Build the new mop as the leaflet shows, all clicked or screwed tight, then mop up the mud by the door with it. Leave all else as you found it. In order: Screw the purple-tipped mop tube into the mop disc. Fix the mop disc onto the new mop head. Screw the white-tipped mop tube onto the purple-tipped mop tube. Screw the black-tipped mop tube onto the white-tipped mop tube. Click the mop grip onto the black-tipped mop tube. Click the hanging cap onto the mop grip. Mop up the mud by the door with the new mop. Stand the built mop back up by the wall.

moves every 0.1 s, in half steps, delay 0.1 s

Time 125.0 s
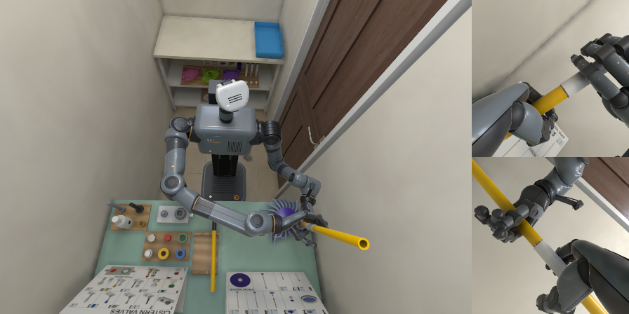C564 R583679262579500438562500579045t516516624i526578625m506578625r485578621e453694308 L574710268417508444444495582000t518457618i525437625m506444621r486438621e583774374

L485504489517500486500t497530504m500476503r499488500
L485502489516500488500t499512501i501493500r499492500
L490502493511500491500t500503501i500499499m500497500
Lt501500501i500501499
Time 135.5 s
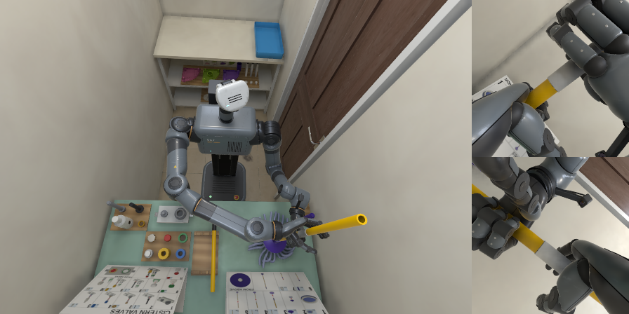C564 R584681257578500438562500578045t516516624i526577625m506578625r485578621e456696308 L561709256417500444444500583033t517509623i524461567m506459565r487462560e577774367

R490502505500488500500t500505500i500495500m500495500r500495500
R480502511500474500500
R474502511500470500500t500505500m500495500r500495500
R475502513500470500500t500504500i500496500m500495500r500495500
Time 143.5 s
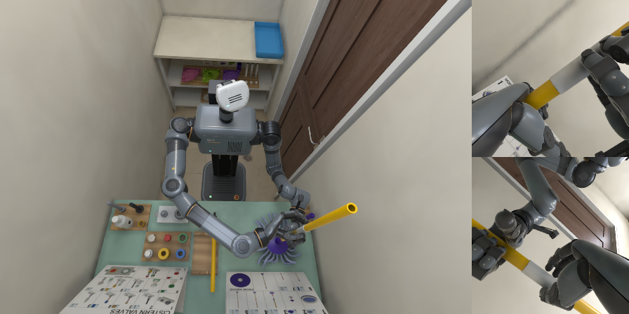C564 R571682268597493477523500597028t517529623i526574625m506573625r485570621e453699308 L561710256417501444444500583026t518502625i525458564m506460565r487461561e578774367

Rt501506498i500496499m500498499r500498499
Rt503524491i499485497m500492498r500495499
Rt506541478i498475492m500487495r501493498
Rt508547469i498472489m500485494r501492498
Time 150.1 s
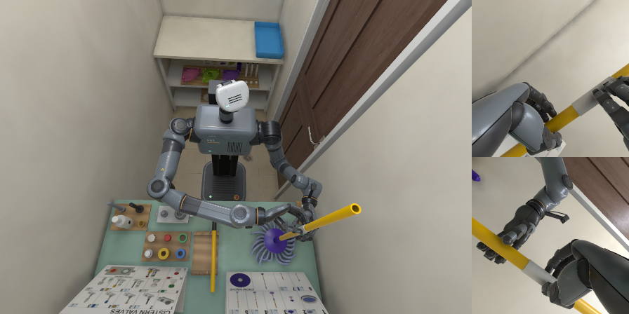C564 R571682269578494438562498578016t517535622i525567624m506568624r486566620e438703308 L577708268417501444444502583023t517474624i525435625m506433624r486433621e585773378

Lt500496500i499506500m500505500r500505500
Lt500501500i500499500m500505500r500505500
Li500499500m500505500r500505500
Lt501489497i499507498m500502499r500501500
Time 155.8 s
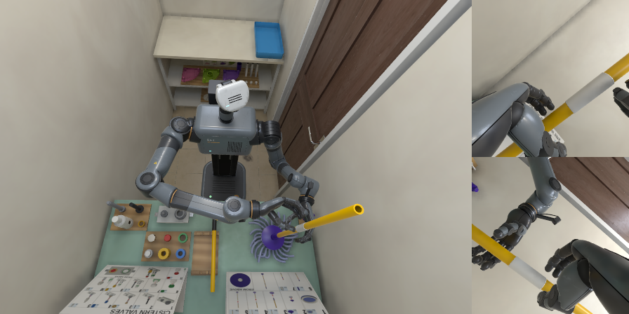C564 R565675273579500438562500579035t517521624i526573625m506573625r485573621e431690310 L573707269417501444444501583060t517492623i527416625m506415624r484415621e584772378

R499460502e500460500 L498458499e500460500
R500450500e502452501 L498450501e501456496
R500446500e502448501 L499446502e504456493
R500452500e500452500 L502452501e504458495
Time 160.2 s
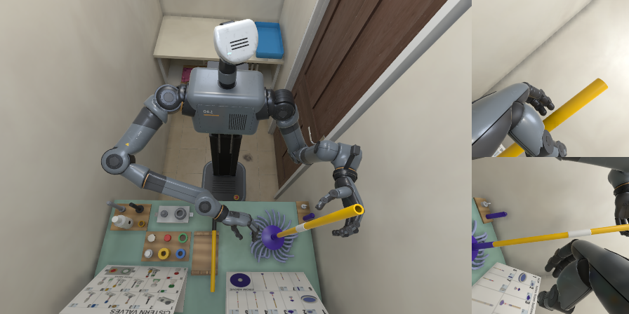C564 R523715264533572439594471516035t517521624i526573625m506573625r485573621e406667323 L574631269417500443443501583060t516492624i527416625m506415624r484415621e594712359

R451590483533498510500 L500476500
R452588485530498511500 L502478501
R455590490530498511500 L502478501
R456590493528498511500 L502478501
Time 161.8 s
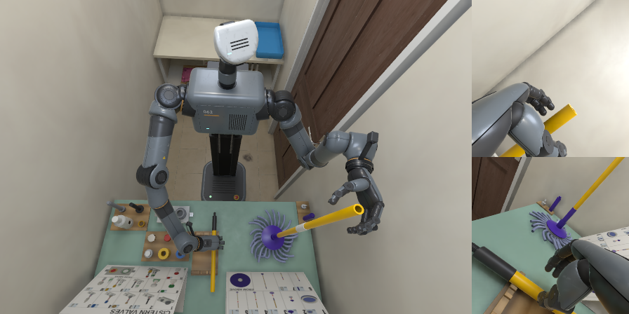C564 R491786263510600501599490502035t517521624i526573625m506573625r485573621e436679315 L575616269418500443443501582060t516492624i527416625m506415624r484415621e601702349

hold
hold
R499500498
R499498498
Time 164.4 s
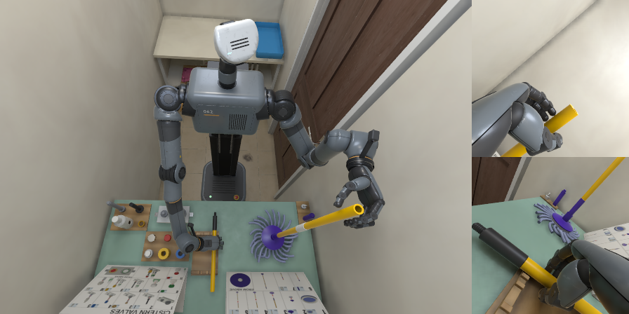C564 R491799263510599500599490502025t517526624i525568624m506568624r486568621e448699327 L576616271418500443443500582031t517477624i526429625m506429624r485429621e601703350

Rt500506500i500496500m500495500r501494500 Lt500494500i500505500m500505500r500505500
hold
Rt500506500i500496500m500495500r501494500 Lt500494500i500505500m500505500r500505500
Rt500501499i500496500m500501500r500499500 Lt500495500i500505500m500505500r500505500
Rt500503499i500499500m500499500r500498499 Lt500495500i500505500m500505500r500505500
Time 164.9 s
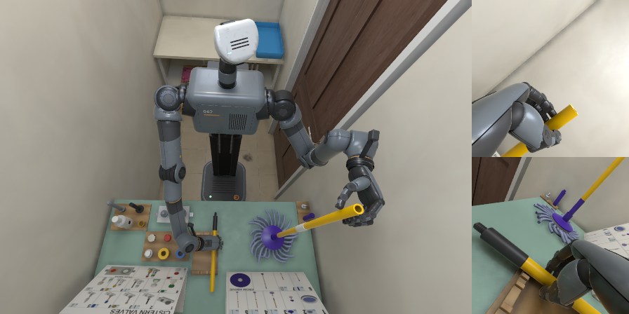C564 R491799263510599500599490502018t517529624i525564625m506563625r486563622e448699327 L576616271418500443443500582020t517471624i525434625m506434625r486434621e601703350

Rt502524491i499489496m500494497r500496498 Lt500500499i500500499m500502500r500505500
Rt506543479i498478491m500487495r501493498 Lt502478492i499511496m500505497r500503499
Rt509552466i498470485m500483492r501491497 Lt506458479i498522491m500511495r500506498
Rt509548468r501490496 Lt509447465i498530485m500516492r501509497
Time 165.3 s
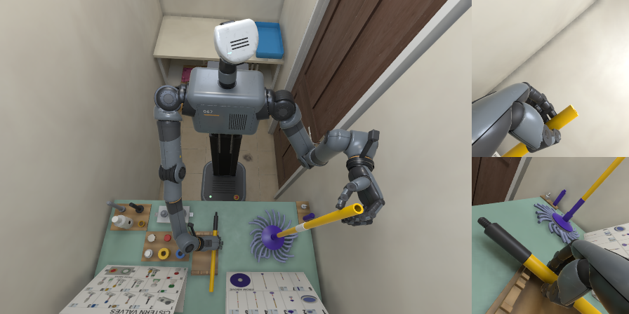C564 R491799263510599500599490502000t517551617i524556622m506555621r486557620e448699327 L576616271418500443443500582016t516469623i525437624m506436624r486437621e601703350

Rt508531477i498476487m500490496r500495498 Lt509449466
Ri498475487 Li497530485r501509497
Rt508531477m500489496 Lt510450467r501510496
Rt508532475i498474486m500488495
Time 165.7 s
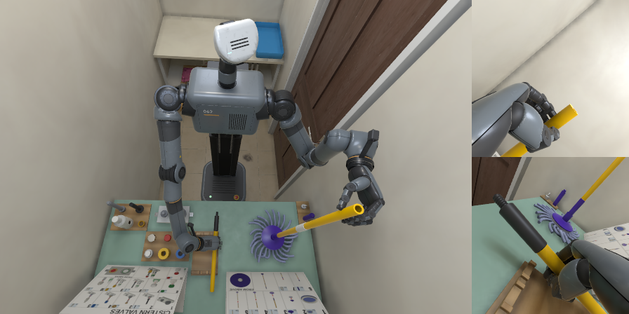C564 R491799263510599500599490502000t517552617i524556623m506554622r487553618e448699327 L576616271418500443443500582014t516468623i525437624m506436624r486436621e601703350

Ri498473486r500499500
Rt509533474i498473485m500488494
Ri498473485
Ri498473485m500488494r500499500
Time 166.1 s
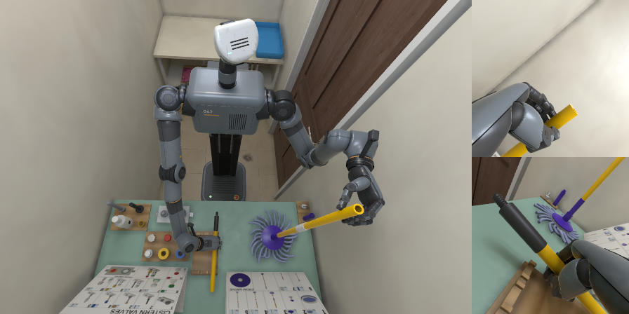C564 R491799263510599500599490502000t516552617i524556623m506554622r487553618e448699327 L576616271418500443443500582014t516468623i525437624m506436624r486437621e601703350

hold
Rr500498500
Ri498472485m500487494 L500500500
Rr500498500
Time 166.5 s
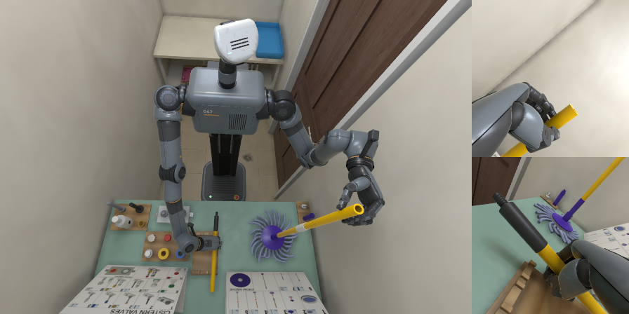C564 R491799264510599500599490502000t516552617i524555623m506554622r487552618e448699327 L576616271418500443443500582014t516468623i525437624m506436624r486437621e601703350

hold
Rt509535472i498472484r500498500
hold
Rt507528481i498478489m500490495
Rt502510495i499492497m500496499r500500499 L500500500
Rt500499500i500501500m500501500r500501500e504508507
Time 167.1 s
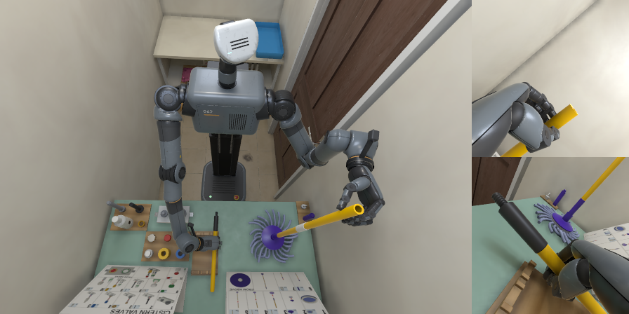C564 R491799264510599500599490502000t516552618i524555623m506554622r487551619e448699327 L576616271418500443443500582014t516468623i525437624m506436624r486437621e601703350

Rr500502500
R498502501t500499499i500500499m500502499r500503500
R493496504502500501500t500498499i500500499m500502499r500503500e472474477
R498476499t499491502i500504500m500506501r499507501e452450460
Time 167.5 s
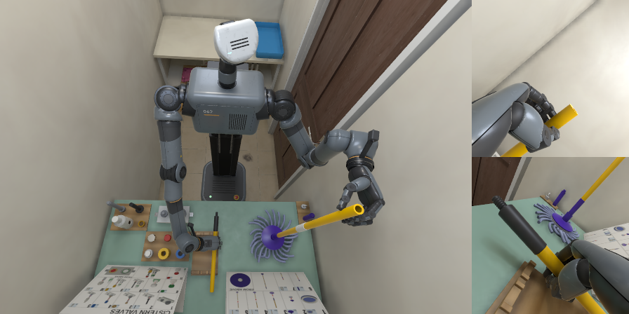C564 R491799264510600500600490502000t517550618i525559624m506555622r487554619e446698326 L576616271418500443443500582014t516468623i525437624m506436624r486437621e601703350

R509458492499498498500t499481505i501509501m500510502r499512502e450446466
R507462498t500480505i501508501m500509502r499513502e458456479
R502472501498500499500m500506501r499510501e469470484
Rt501492501i500501500r500504500e485486493
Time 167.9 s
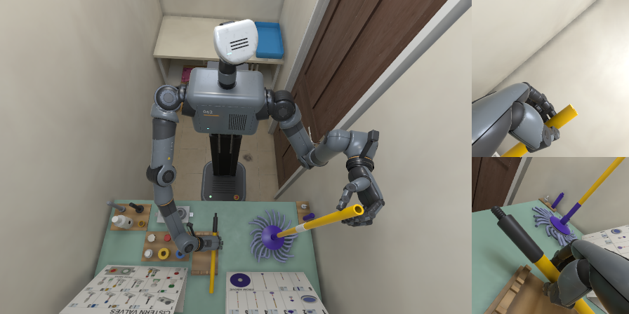C564 R491792263510599500599490503018t516531622i525567624m506565624r486567621e437689320 L576616270418500443443500582014t516468623i525437624m506436624r486437621e601703350

Rt500496501m500502500r500499500
Rt500498501m500501500r500499500
R500500500r500499500
hold
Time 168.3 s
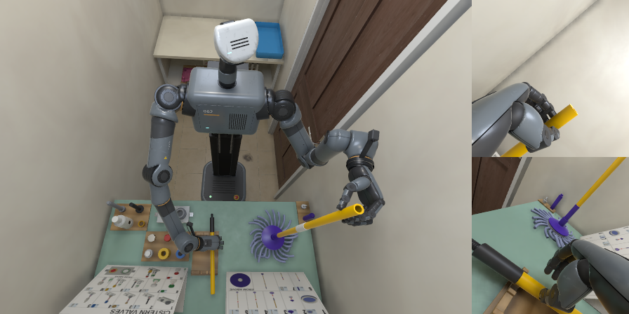C564 R491791263510599500599490502025t516526623i525567624m506567624r486568621e437689320 L576616271418500443443500582014t516468623i525437624m506436624r486437621e601703350

hold
hold
hold
hold
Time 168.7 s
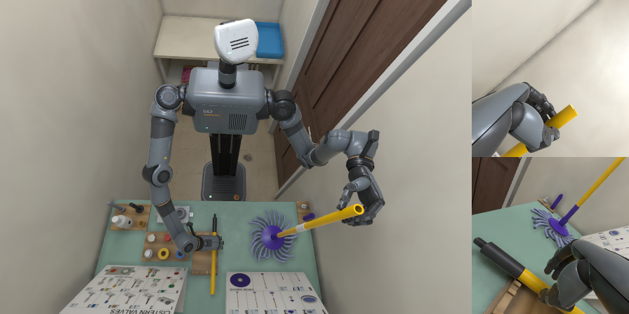C564 R491791263510599500599490502025t516526624i525567624m506567624r486568621e437688320 L576616271418500443443500582014t516468623i525437624m506436624r486437621e601703350

R499500502
hold
R500500500
hold
R500500500 Lt511450467
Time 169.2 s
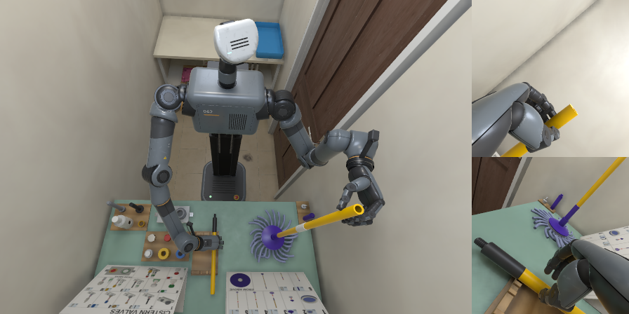C564 R491791263510599500599490502025t516526624i525567624m506567624r486568621e437688320 L576616271418500443443500582014t516468623i525437624m506436624r486437621e601703350

R498492493502502501500
R496488486
R495510488 L500500500
R498536499
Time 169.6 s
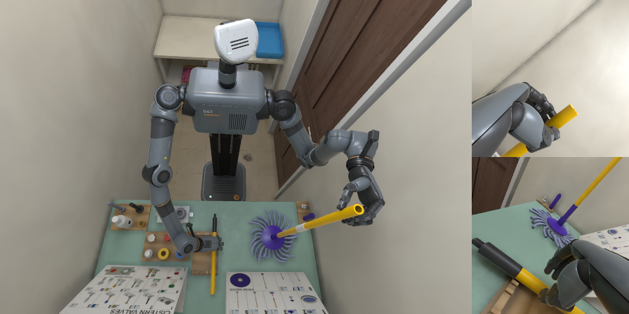C564 R491790261510599500599490501025t516526624i525567624m506567624r486568621e439690320 L576616270418500443443500582014t516468623i525437624m506436624r486437621e601703350

R501540509502500501500e547544525
R499526504e535516509
R497510495498502501500e517502499
Re504500499
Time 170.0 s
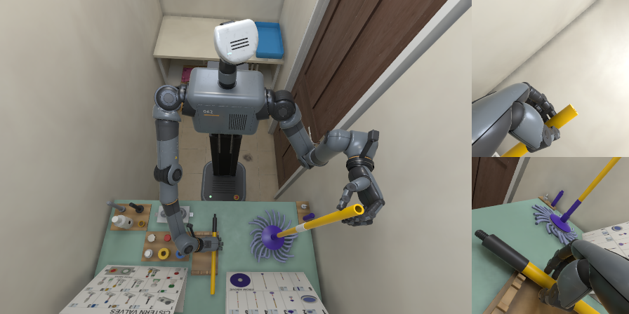C564 R491797262510599501599490501025t516526624i525567624m506567624r486568621e446696324 L576616271418500443443501582014t516468623i525437624m506436624r486437621e601703350

Re500502500
Re501500498
Re501498498
Re501500498
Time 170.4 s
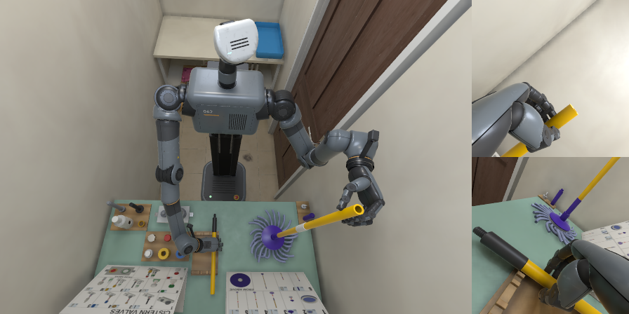C564 R490797262510600500600490501025t516526624i525567624m506567624r486568621e446696324 L576616270418500443443500582014t516468623i525437624m506436624r486437621e601703350

Re500502500
Re500502500
Re501500498
Re501500498
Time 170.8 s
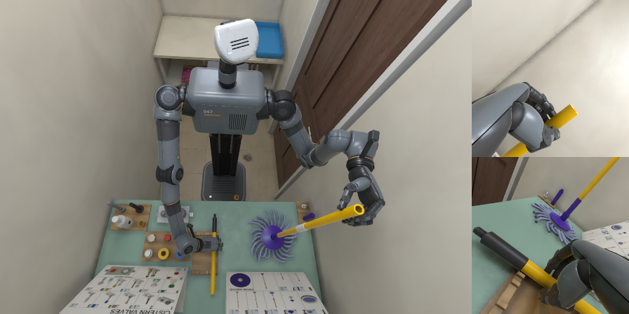C564 R490797262510600500600490501025t516526624i525567624m506567624r486568621e446696324 L576616270418500443443501582014t516468623i525437624m506436624r486437621e601703350

Rt500505500i500496500m500495500r500495500 L500500500500500500500
hold
Rt500505500i500496500m500495500r500495500
Rt500501500i500499500m500499500r500495500
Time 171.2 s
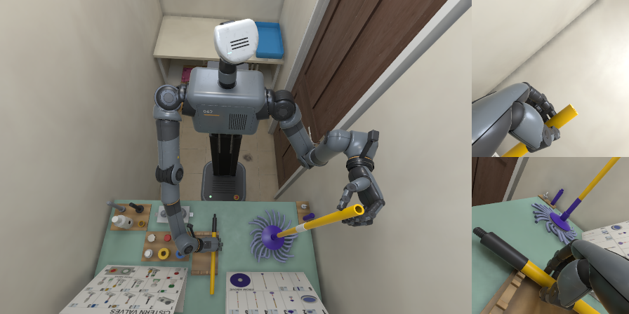C564 R491797262510600500600490501019t516529624i525565625m506564625r486564621e446695324 L576616270418500443443501582014t516468623i525437624m506436624r486437621e601703350

Rt502522492i499489496m500494497r500497499
Rt506541479i498477490m500488494r500494498
Rt509552466i498470485m500483492r501491497
Rt509550467r501491497
Rt509550467i497469485m500482492
hold
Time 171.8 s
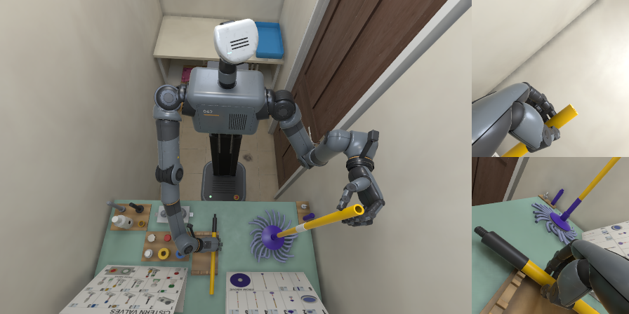C564 R490797262510600500600490501015t516533623i525563624m506564624r486563621e446695324 L576616270418500443443501582014t516468623i525437624m506436624r486437621e601703350

hold
hold
R496482501e469470480 L500504500
R498458499e444440464 L500508500
R506438495e440434463 L498508499
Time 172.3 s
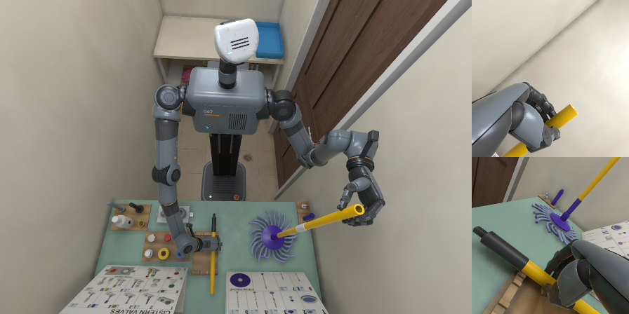C564 R490795262509600500600491500014t516533623i525563624m506564625r486563621e444693322 L576616271418500443443501582014t517468623i525437624m506436624r486437621e600703350

R509438499499498498500e447440475
R519426500490494497500
R535410502480490496500 L503508497
R542400505475488494500
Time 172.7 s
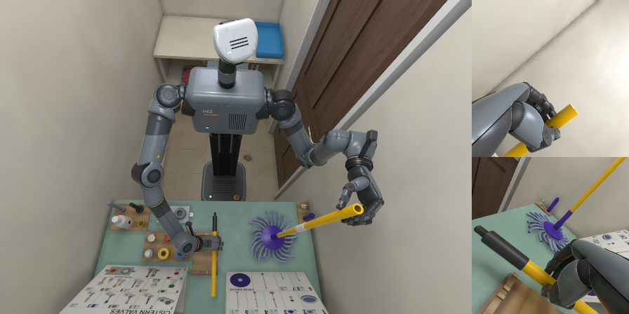C564 R493780262511599495599489504014t516533623i525563624m506564625r486563621e431679316 L576617271418500443443502582014t517468623i525437624m506436624r486437621e600703350

R542400507475488494500
R541400504475488494500
R541402504475488494500
R541404504475488494500
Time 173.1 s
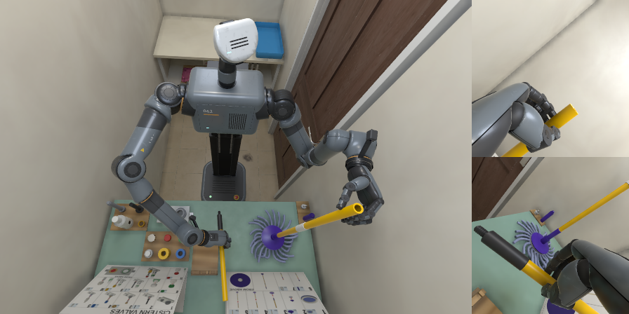C564 R503755262516595474598488516014t516533623i525563624m506564625r486563621e419660315 L576617271418500443443502582014t517468623i525437624m506436624r486437621e600703350

R541404504474488496500
R539402504474488496500
R537402503476490497500
R535402500476490495500
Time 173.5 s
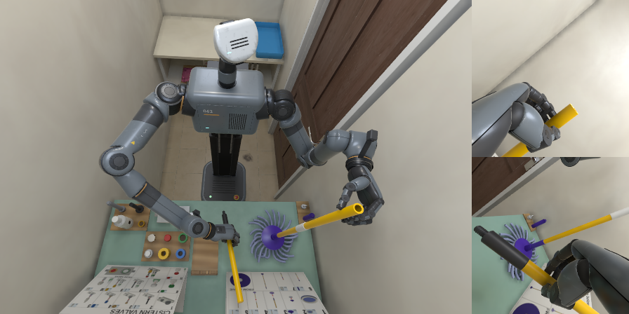C564 R511734263521588458596489526014t516533623i525563624m506564625r486563621e415650316 L576617271418500443443502582014t517468623i525437624m506436624r486437621e600703350

R535402500476490497500t511549467m500481491r501490496
R535402502476490497500
R535400502475492499500
R533400502477492499500
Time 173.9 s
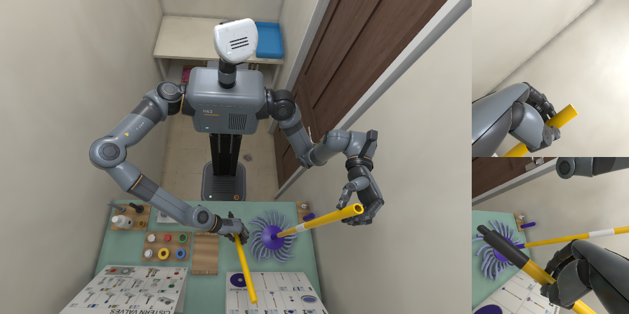C564 R518712263527579444594493534014t517533623i525564624m506563624r486562620e414638317 L576617271418500443443502582014t517468623i525437624m506436624r486437621e600703350

R531400501477492499500i497468484r500493498
R529402501477492499500
R529400501479492502500
R527400500479494502500 Lt509451468i497530486m500517492r501510496
